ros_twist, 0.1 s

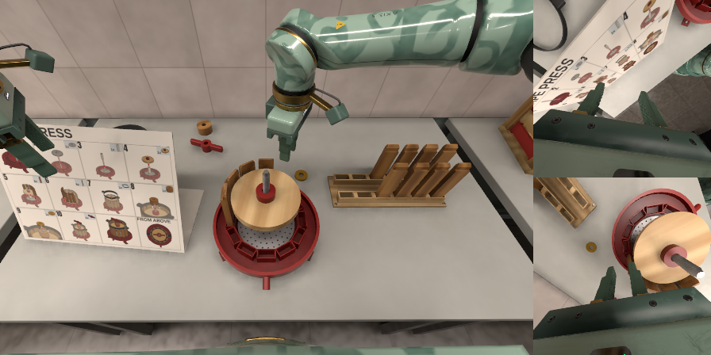R 475 -51 1073, 1 -1 -100, -90 44 -1, 24. L 403 373 1139, 0 -1 -100, -85 -52 1, 61. Base. Head -1 52. Camera 120 -1 1434, 62 -1 -79, -1 -100 0

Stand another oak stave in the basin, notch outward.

right_twist: {linear: {x: 0.009, y: -0.166, z: -0.019}, angular: {x: 0.01, y: -0.01, z: -1.68}}
right_gripper: {position: 0.024}
left_twist: {linear: {x: 0.000, y: 0.000, z: 0.000}, angular: {x: 0.00, y: 0.00, z: 0.00}}
left_gripper: {position: 0.061}
cmd_vel: {linear: {x: 0.000, y: 0.000}, angular: {z: 0.00}}
head: {pan: 0.00, tilt: 0.00}
